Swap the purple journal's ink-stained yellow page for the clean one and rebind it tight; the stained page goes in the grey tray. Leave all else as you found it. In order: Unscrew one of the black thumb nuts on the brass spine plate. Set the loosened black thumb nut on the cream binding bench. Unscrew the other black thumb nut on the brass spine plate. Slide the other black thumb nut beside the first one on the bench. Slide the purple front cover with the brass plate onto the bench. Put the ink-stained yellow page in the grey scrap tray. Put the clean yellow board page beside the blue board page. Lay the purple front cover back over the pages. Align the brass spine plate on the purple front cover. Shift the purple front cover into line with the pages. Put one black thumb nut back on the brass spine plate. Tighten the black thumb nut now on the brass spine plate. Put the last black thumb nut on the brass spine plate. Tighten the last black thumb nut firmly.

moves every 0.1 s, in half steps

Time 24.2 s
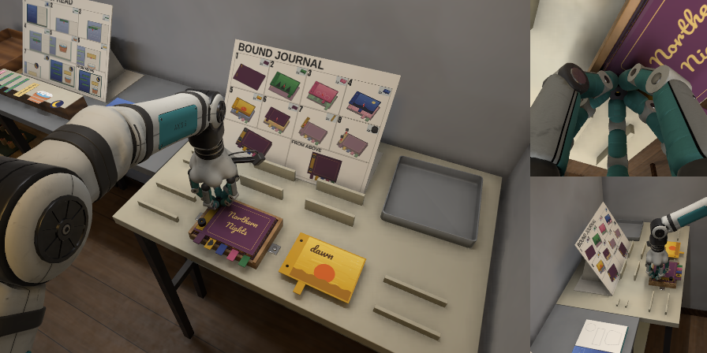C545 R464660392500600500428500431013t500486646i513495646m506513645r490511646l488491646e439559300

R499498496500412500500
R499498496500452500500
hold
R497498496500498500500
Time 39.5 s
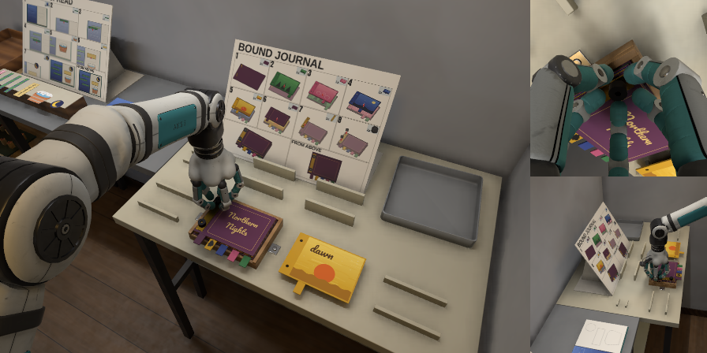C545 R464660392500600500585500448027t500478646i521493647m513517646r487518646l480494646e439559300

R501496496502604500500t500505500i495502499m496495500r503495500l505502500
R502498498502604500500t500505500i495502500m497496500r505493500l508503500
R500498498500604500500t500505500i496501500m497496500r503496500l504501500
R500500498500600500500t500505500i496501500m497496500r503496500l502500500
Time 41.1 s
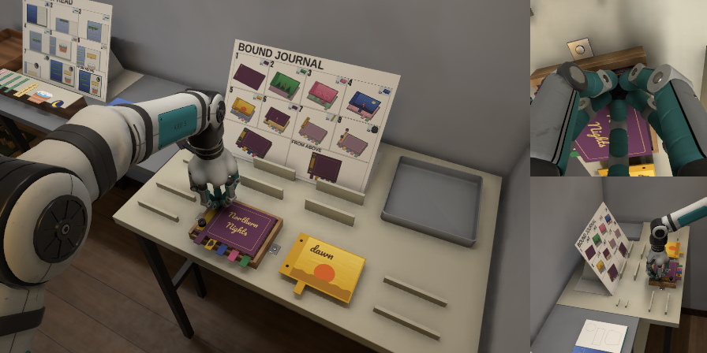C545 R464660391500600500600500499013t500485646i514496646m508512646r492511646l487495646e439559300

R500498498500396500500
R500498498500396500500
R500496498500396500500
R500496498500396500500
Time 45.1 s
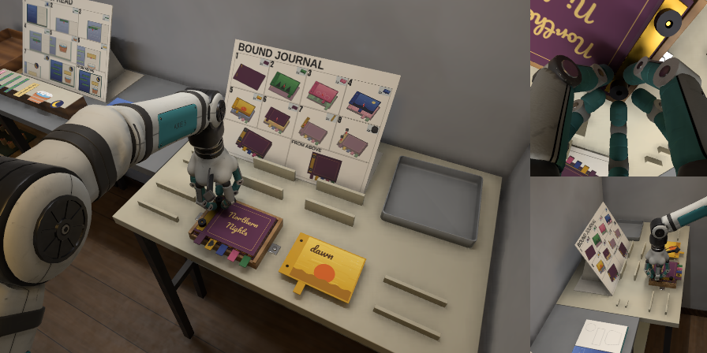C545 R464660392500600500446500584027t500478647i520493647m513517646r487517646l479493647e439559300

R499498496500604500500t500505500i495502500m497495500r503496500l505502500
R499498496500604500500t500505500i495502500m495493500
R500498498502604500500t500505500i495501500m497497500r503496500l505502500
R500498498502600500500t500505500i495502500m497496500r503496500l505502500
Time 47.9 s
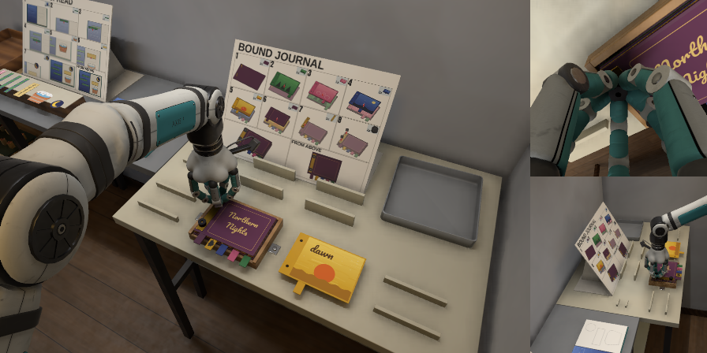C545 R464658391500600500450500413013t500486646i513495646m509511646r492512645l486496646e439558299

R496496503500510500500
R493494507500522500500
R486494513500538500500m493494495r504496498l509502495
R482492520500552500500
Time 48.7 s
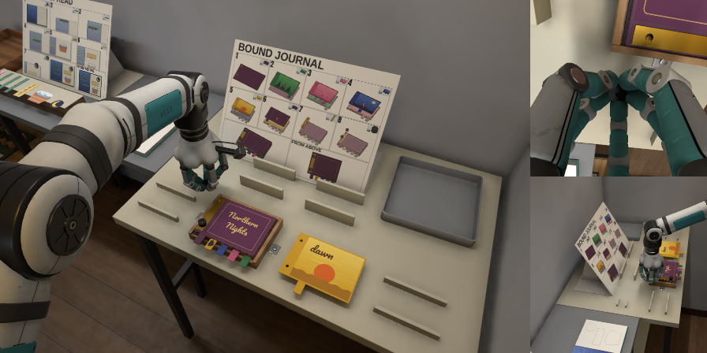C545 R455656403500600500402500480013t500486646i513495646m508511646r492512646l486495646e436565305

R467504539500596502500
R469506537500596502500
R470512534500596500500
R473514530500598500500
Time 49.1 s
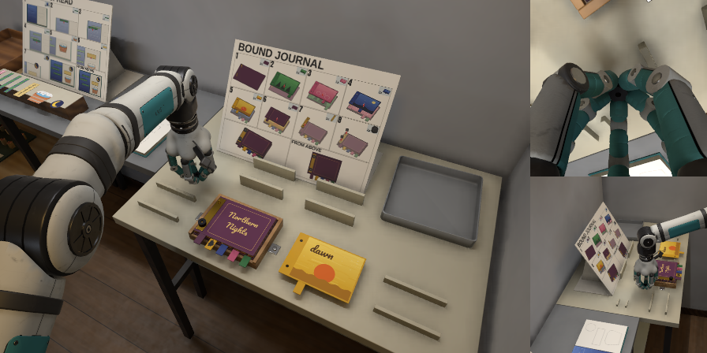C545 R449659411500600500413500550013t500486646i513495646m508511646r492512646l486495646e433576311

R478520525502600500500i493501496l508504495
R482522520502600500500
R486522513500588502500
R491520508500574502500
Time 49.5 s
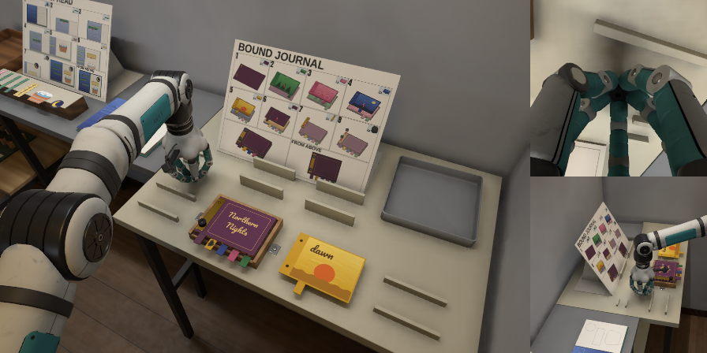C545 R445664415500600500465500594013t500486646i513496646m508511646r492512646l485496646e432586315

R496518503502554500500
R498516498502534500500
R499514496502518500500
R501514496500508500500i494501497r504496497l508502496
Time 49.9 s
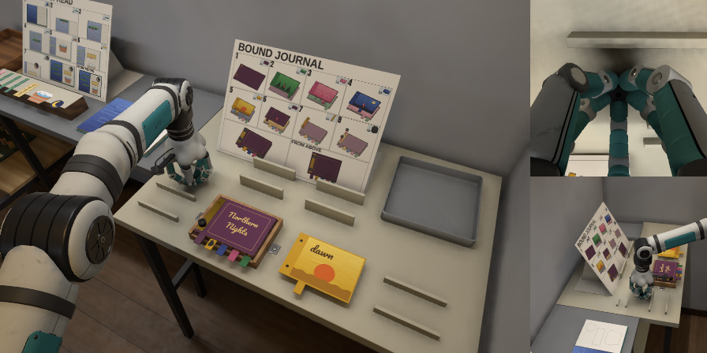C545 R445668416500600500487500599013t500486646i513496646m508511646r492512646l485496646e431588315

R500508498t500502499i497500499m497497498r502498499l504501498
R500502498t500499500i500499500m500501500r500501500l499500500
hold
Rt500499500i501500500m500501500r499501500
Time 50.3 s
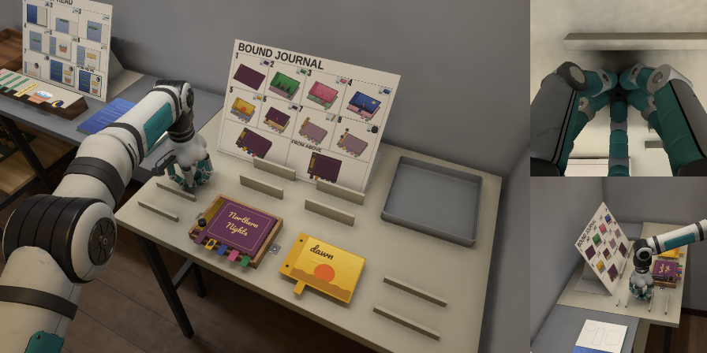C545 R445669416500600500488500599016t500484646i515495646m509513646r491513646l484495646e432589316

Rm500501500l499500500
R499498496t500498500i502499500m501502500r499502500l498499500
Rt500495500i505498500m503505500r497504500l495498500
Ri505498500m504505500l494498500
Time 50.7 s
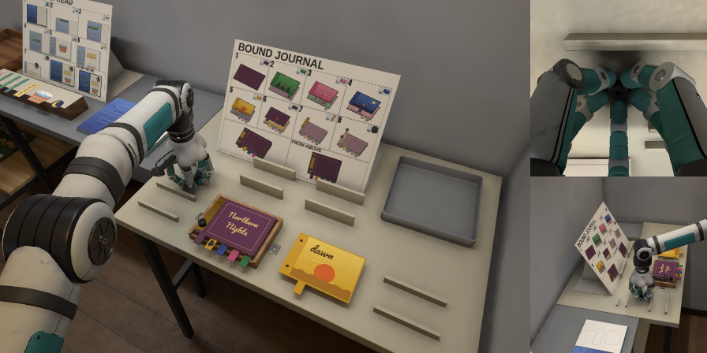C545 R445669416500600500488500599022t500481646i517494646m511515646r489516646l481494646e432589316

Rm503503500l496499500
Rt500498500l499499500
Ri501500500
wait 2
R499492496500510500500
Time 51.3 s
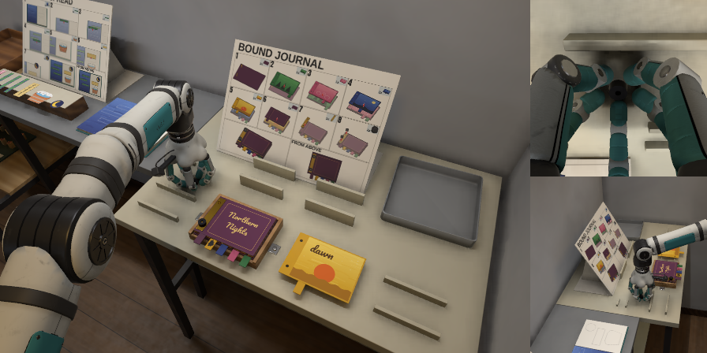C545 R445669416500600500488500599027t500478646i520494646m513517646r488517646l479493646e431589316

R501484494500524500500
R500476492500538500500
R502472487500550500500
R504468479500570500500
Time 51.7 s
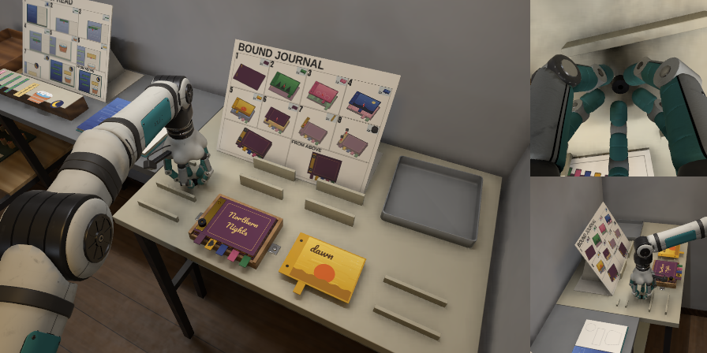C545 R445665415500600500515500599027t500478646i520494646m513517646r488517646l479493646e432586315

R508462470500586500500
R510462459500596500500
R512466449500602500500
R515470442500604500500
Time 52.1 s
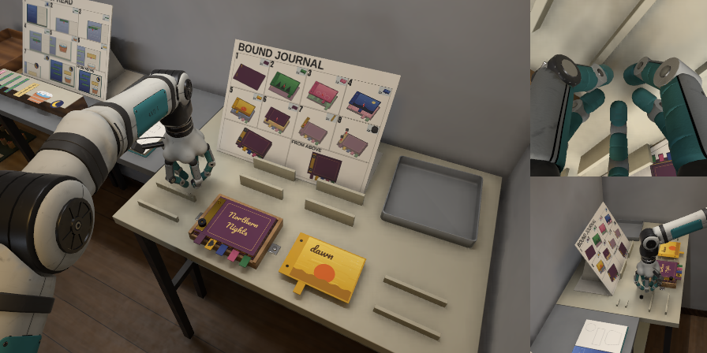C545 R447658407500600500575500566027t500478646i520494646m513517646r487517646l479493646e432571309

R516474438500604500500
R516480436500602500500
R518486435500602500500
R518490435500604500500
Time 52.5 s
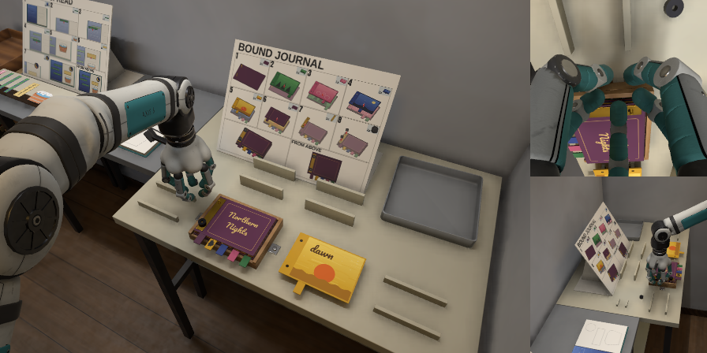C545 R451654394500600501600500495027t500478646i520494646m513517646r487517646l479493646e433556299

R516492438498604500500
R515496440498602500500
R514502446500602500500
R512504455500602500500
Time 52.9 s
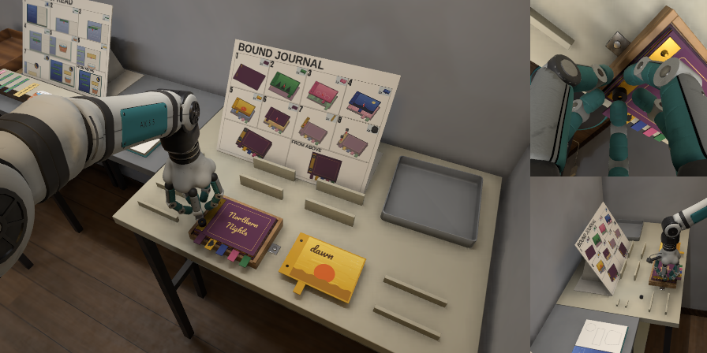C545 R454654381500600500568500427027t500478646i520494646m513517646r487517646l479493646e434548291

R507506464500596500500
R506508476500582500500
R503508485500566500500
R502510491500546500500
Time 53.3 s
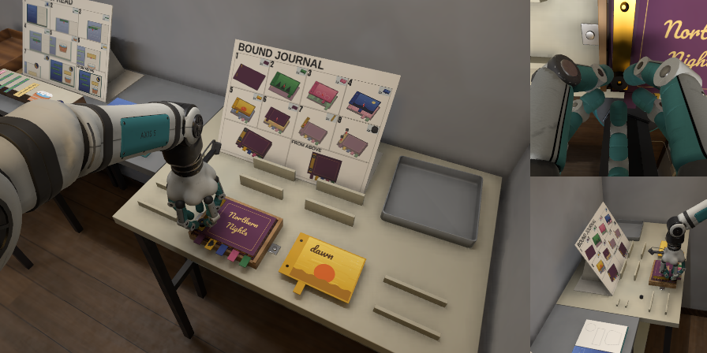C545 R456656376500600500512500401027t500478646i520494646m513517646r487517646l479493646e434545288

R501510496500530500500
R499514496
R499514496500504500500t500501500i499500500m499499500r501499500
R499508496t500504500i496501500m497497500r503496500l504502500
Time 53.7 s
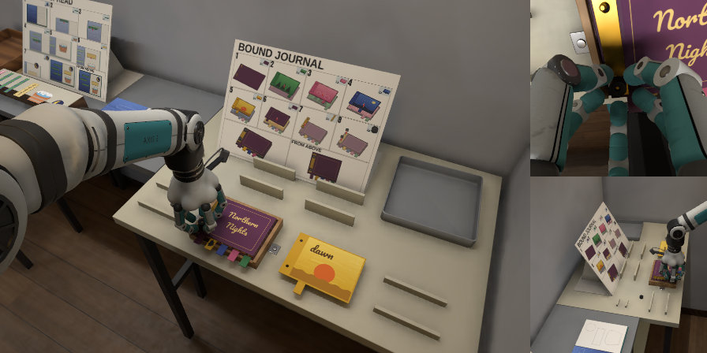C545 R456659376500600500498500400027t500478646i520494646m513517646r488517646l479493646e435546289

Rt500508500m495494500l507503500
R500498498t500504500i496501500m497496500r503496500l509503500
Rt500504500i496501500m497496500r503496500l505501500
Rt500499500i496501500m498497500r503496500
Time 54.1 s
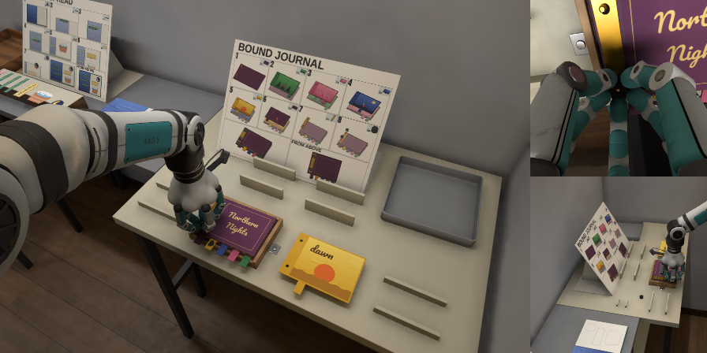C545 R456660376500600500498500400016t500484647i516495647m509512647r491513647l485495647e435547289

Rt500501500i499500500m499499500r500499500
Rt500504498i495502497m497496497r503496497l507502497
Rt500507496i491503494m494493494r505493494l511503494
Rm495493495
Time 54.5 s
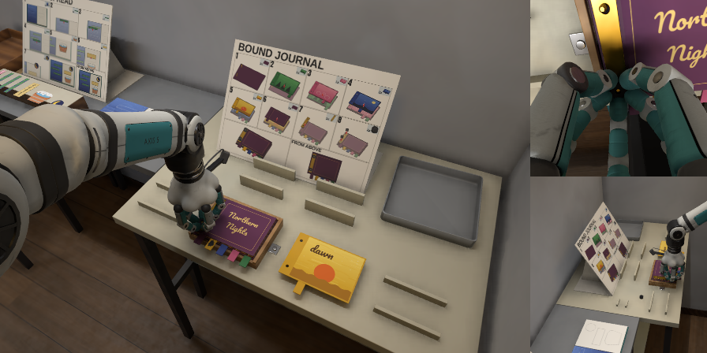C545 R456660376500600500498500400012t500485646i514495646m508511646r492511646l486496647e435547290

hold
Rt500503499i495501498m497496498r503497498l507502497
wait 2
R500498498500456500500l507502496
R500498498500414500500
R500498498500398500500
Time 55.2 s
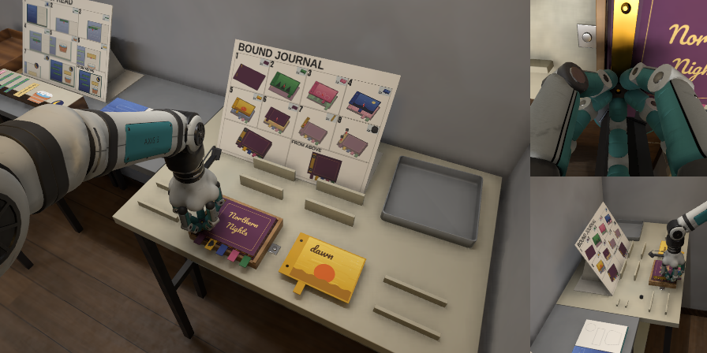C545 R456660376500600500529500404013t500485646i515496646m508512646r491511646l486495647e435547290

R500498498500396500500t500505497i493501496m497494496r505495496l508503495
R499498496500394500500i492501496m496493496l509505495
R499498496500396500500r506494496l508508495
R500498498500396500500t500502499i495500498m498494497r504495497l505511496
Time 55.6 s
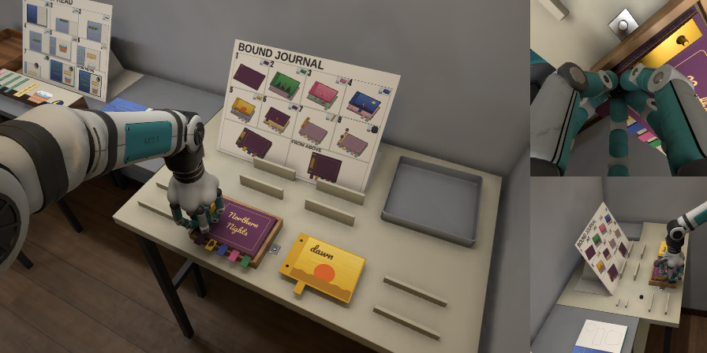C545 R456660376500600500588500453014t500485646i514496646m508512646r491512646l488489646e435547290

R502498498500396500500t500503499i496499498l504513496
R501498496500396500500t500504498i494501497m496493496r505494496l507506495
R502498498500396500500t500505497i494502496m495493495r505493495l509504494
R500498498500396500500i494503496m494494495r504493496l509503495
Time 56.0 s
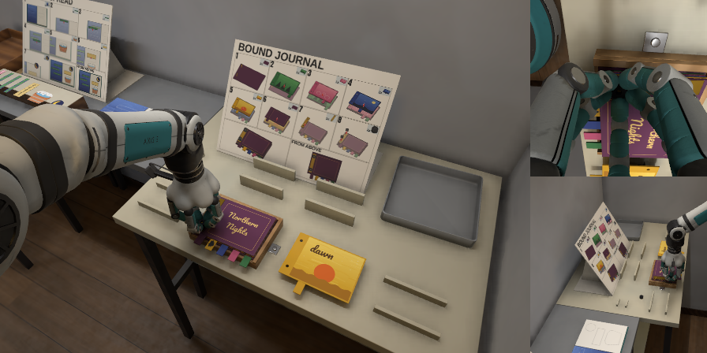C545 R456660376500600500596500528013t500486646i514495646m509511646r492512646l488492646e435547290

R500498498500396500500l509504495
R500498498500396500500
R500498498500396502500
R500498498500396502500
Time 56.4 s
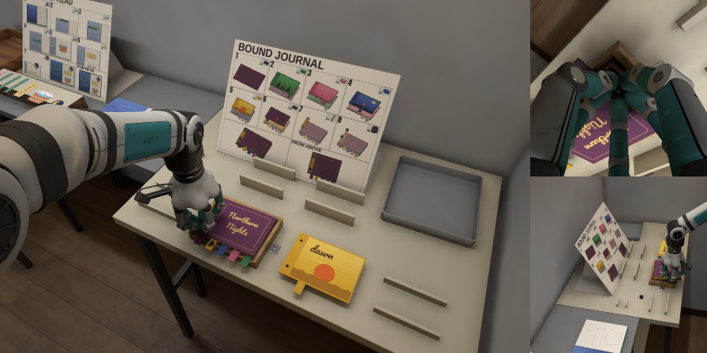C545 R456660376500600500548500587013t500486645i514495645m508511646r492512646l488492646e435547290

R500498498500396500500
R500498498500396500500
R500498498500396500500
R500498498500396500500
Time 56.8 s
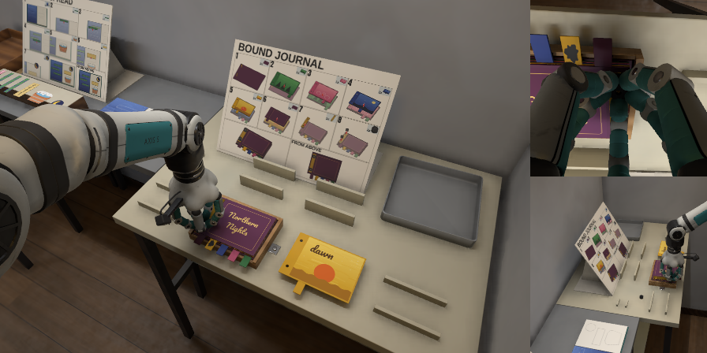C545 R456660376500600500473500596013t500486645i514495645m509511646r492512646l488492646e435547290

R499498496500394500500
R499498496500396500500t500505497i495502497m494495496r504493496
R500498498500396500500
R500498498500396500500
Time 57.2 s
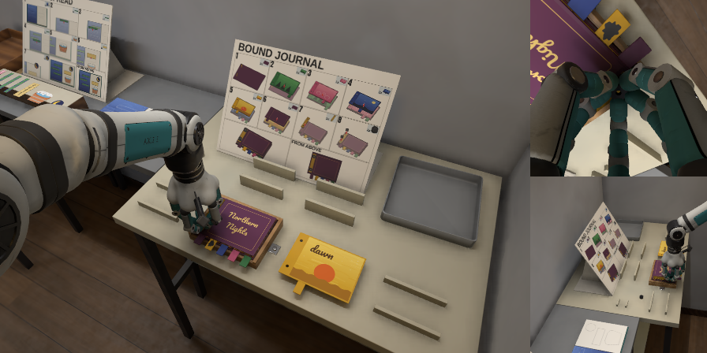C545 R456660376500600500413500549013t500486645i514496645m508512646r491512646l488492646e435547290

R500498498500396500500
R500498498500396500500
R500498498500396500500
R499498496500396500500t500506497i495502498m495494496l510504494
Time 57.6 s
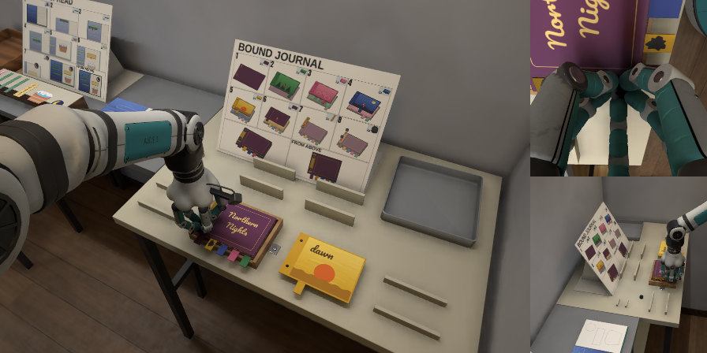C545 R456660376500600500404500474013t500486645i514496645m508512646r491512646l488492646e435547290

R499498496500396502500
R499498496500396502500
R500498498500406500500
R500498498500444500500
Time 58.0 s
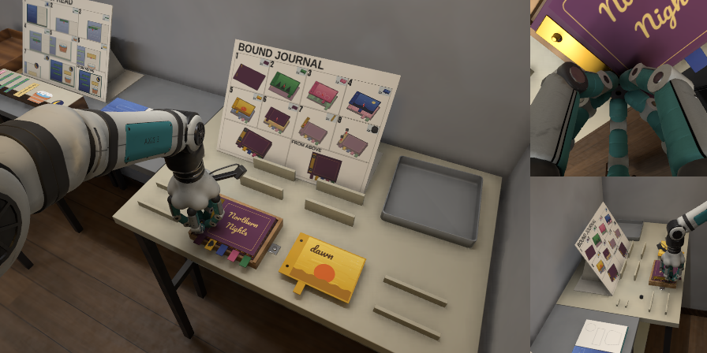C545 R456660376500600499448500415013t500486645i514496646m508512646r491512646l488491646e435547290

R500498498502480500500
Rt500505498i496501498m496495497r504495497l508504495
Rt500504498i498500499m497497498r503496498l507504496
Rt500503499m498498499r502497499l505503498
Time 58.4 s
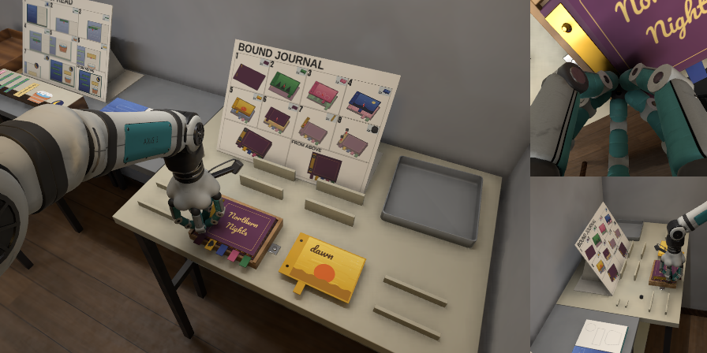C545 R456660376500600500455500411013t500486645i514496646m508512646r491512646l488492646e435547290

R499498496500500500500t500501499i499500499m499499499r501499499l502501499
R499496496500508500500t500499500i500501500m500500499r500500499l500499500
R499496496500546500500i501500500
R500498498500584500500t500499500m500501500r499500500l499500500
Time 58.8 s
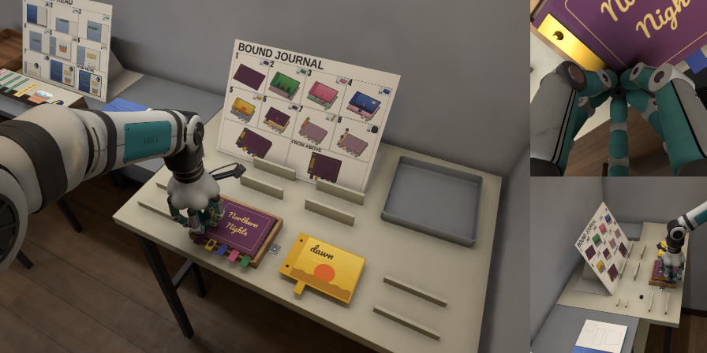C545 R456660376500600500436500423016t500484646i515496646m509513646r491513646l487491647e435546289

R500498498500602500500i501499500m500501500r499501500l499500499
R500498498500604500500t500497499i503499500m502503500r497503500l497499499
R502496498500604500500t500497499i504499500m502503500r497503500l497499499
R502496498500604500500m502503500l496499500
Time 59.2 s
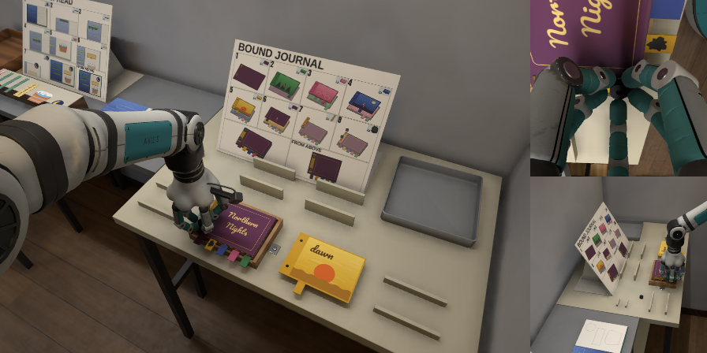C545 R456660376500600500400500490022t500481645i518495646m511516646r488516646l484490645e435547289

R500498498500604500500t500498501m502502501r499502501l496501501
R500498498500604500500t500498502i502499501l496502501
R500498498500604500500t500498501
R499498496500604500500m501501500l498502501
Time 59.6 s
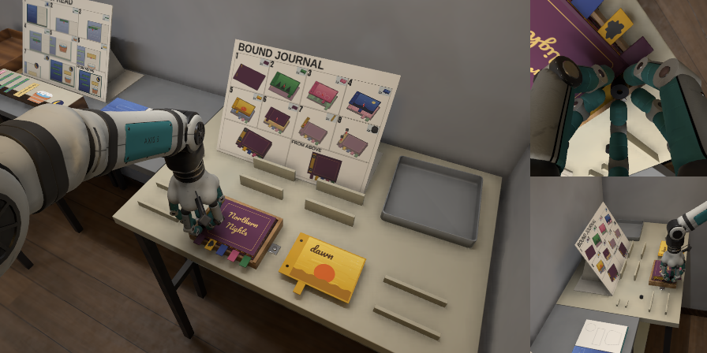C545 R456660376500600500422500563026t500479646i520494647m512517647r488517647l480492646e435547290

R499498496500604500500t500499500r500501500l499501500
R500498498500604500500
R500498498500604500500
R500498498500604500500
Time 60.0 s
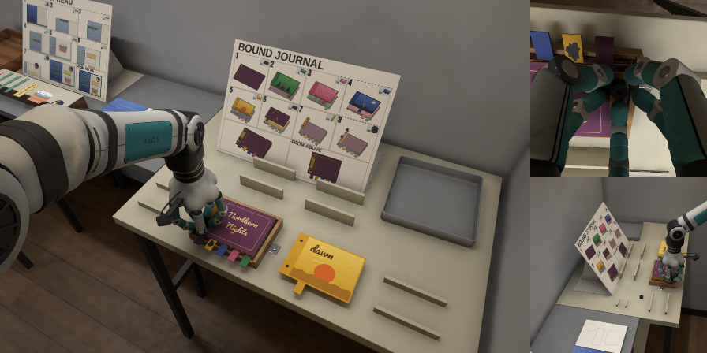C545 R456660376500600500489500599027t500478646i520494647m513518647r488518647l480493646e435547290

R500496498500604500500
R500498498500604500500
R499498496500604500500
R499498496500602500500
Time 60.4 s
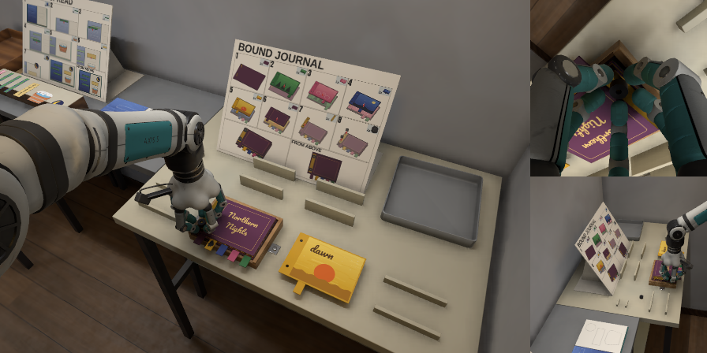C545 R456660376500600500562500578027t500478646i520494647m513518647r488518647l480493646e435547290

R500496498500602500500
R500498498500604500500
R500498498500604500500
R499498496500604500500
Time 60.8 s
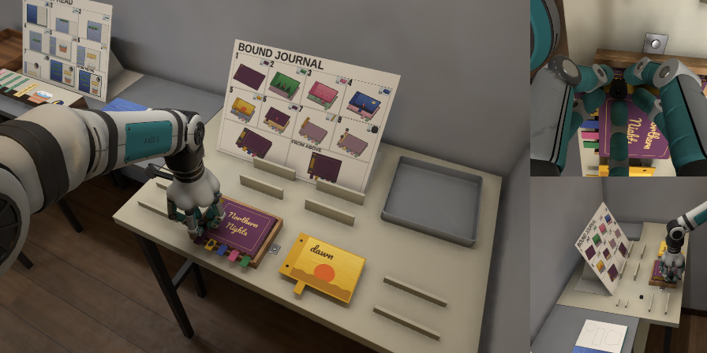C545 R456660376500600500599500512027t500478646i520494647m513518647r488518647l480493646e435547290

R502496498502604498500
R502496498502604498500
R500498498500604500500i499500500m500499500r500499500
R499498496500604500500t500504500i495501500m498496500r502496500l504502500
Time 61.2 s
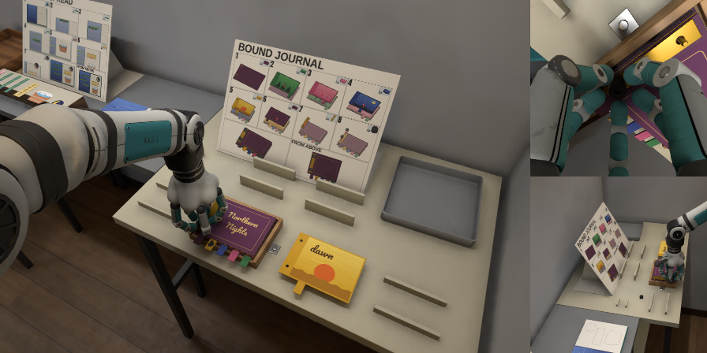C545 R456660376500600500579500439027t500478646i520494647m513517647r488518647l480493646e435547290

R499498496500604500500t500507500m497496500r503495500l507503500
R500498498502604500500t500504500i495502500m497496500r503495500l504502500
R500500498500604500500t500505500i494502500m497496500r503495500l505502500
R500500498500592500500t500504500m497496500r503496500l502500500
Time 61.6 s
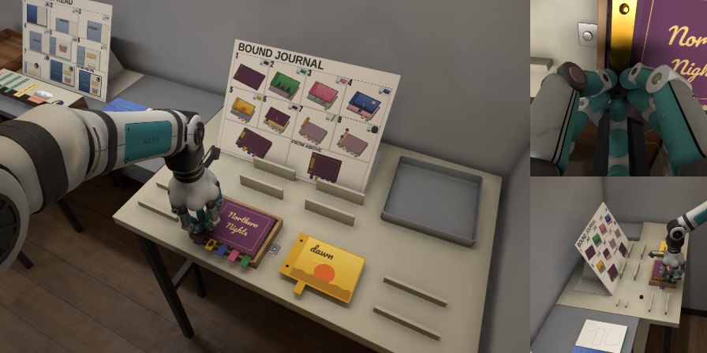C545 R456660376500600500514500401015t500485647i514495647m509513647r491513647l484496647e435547290

R500500498500554500500t500502499i497501498m498497498r502497498l504501498
R499500496500504500500t500504496i493503494m495494495r504492494l509502494
R500500498500450500500t500505496i492504494r504491494l510503494
R500498498500412500500t500503498i495503497m497497498r502495497l506502497
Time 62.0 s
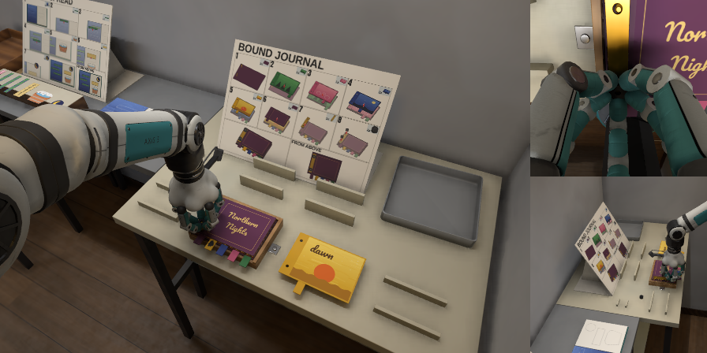C545 R456660376500600499524499403013t500485645i514496646m508511646r491511646l485495646e435547290

R500498498502398500500m498497498r504496497
R500498498502396500500t500504498i493501496m498496497r505495496l507503496
R499498496500396500500i492501496m497495497r506494496l508504496
R502498498500396500500i493500496m498495497r505494496l506508496
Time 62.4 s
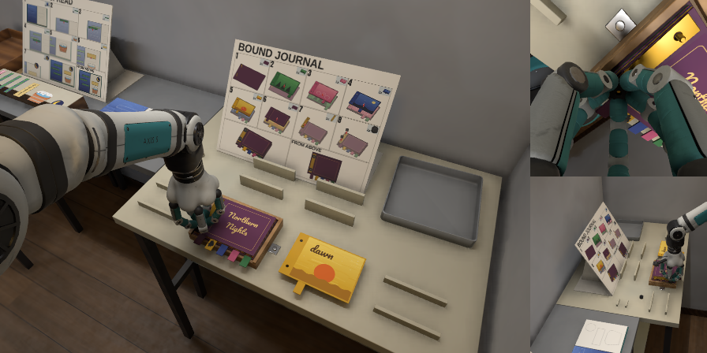C545 R456660376500600500585500448013t500486645i514496646m509512646r491512646l487493646e435547290

R501498496500396500500t500502499i494499497r504494496l504511496
R499498496500396500500t500503498i493501496l506503496
R500498498500396500500t500504498i492502496m496495497r505493496l507502496
R500498498500396500500m495495497
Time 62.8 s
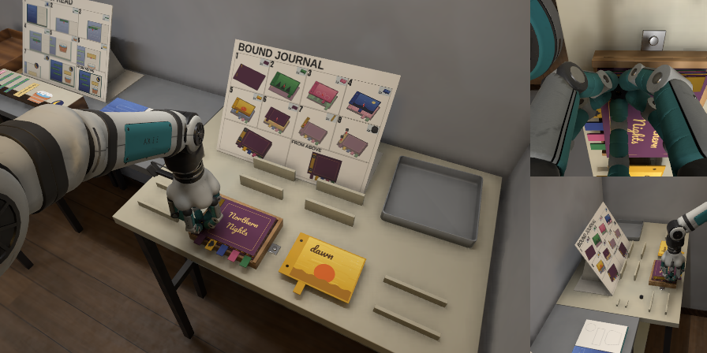C545 R456660376500600500597500523013t500485645i514496646m509511646r492512646l487493646e435547290

R500496498500396500500l507503496
R500496498500396500500
R500498498500396500500l507503496
R500498498500396500500
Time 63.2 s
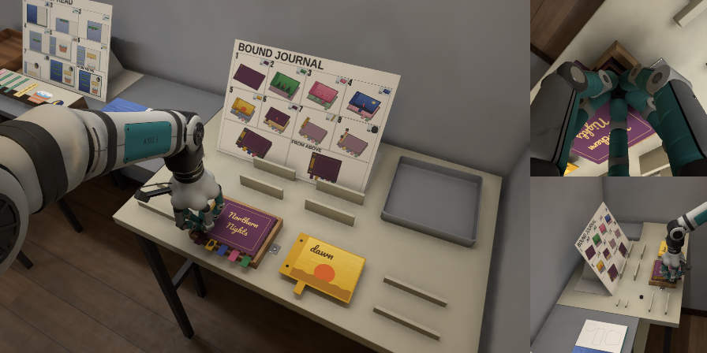C545 R456660376500600500553500585013t500485645i514496646m509511646r492512646l488492646e435547290

R500498498500396500500
R500498498500396500500
R499498496500396500500
R501498496500396500500
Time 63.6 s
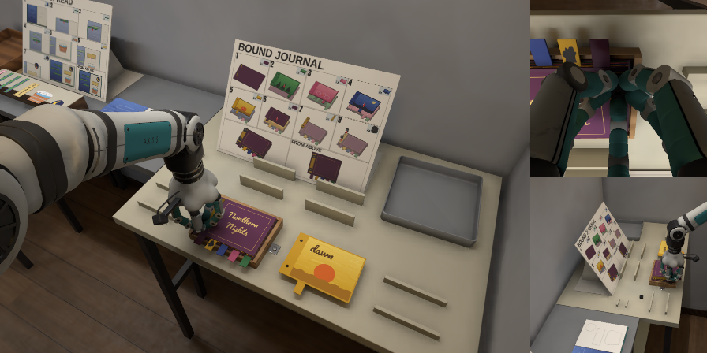C545 R456660376500600500478500598013t500485645i514496646m509511646r492512646l488492646e435547290

R502498498500396500500
R500498498500396500500m496496497r505494496l507502496
R500498498500396500500
R500498498500396500500
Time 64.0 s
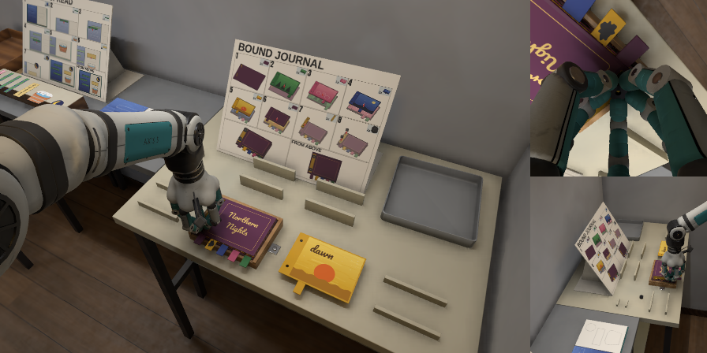C545 R456660376500600500416500554013t500485645i514496646m508511646r492512646l488492645e435547290

R500498498500396500500
R500498498500396500500
R500498498500396500500
R500498498500396500500
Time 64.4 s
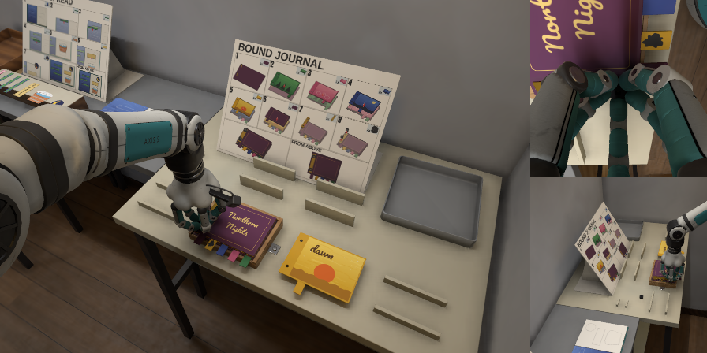C545 R456660376500600499402500479013t500485645i514496646m508511646r492512646l488492645e435547290

R500498498502396500500
R500498498502396500500
R500498498500396500500
R500498498500412500500
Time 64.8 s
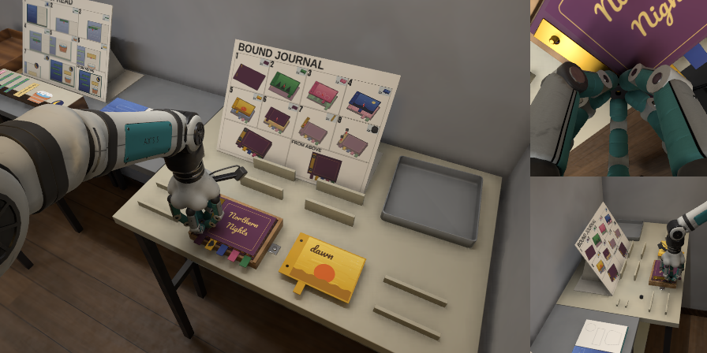C545 R456660376500600500444500417013t500485645i514496646m508512646r492512646l488492645e435547290

R500498498500452500500
hold
Rt500503498i494501497m498498498r504497497l504502497
hold
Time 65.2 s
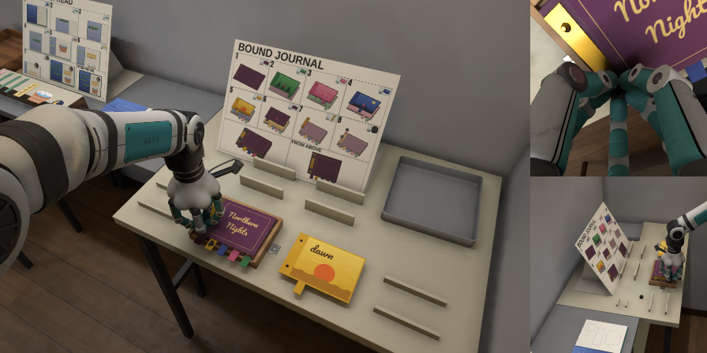C545 R456660376500600500455500411013t500485645i514496646m509512646r492512646l487492645e435547290

Rt500502499i496500498m499499499r502498498l503501498
R499496496500498500500t500501500i499500500m499499500r500499500l501500500
R499496496500514500500t500499500i501500500m500500501r500499500l500499500
R500496498500554500500m500501500r499500500
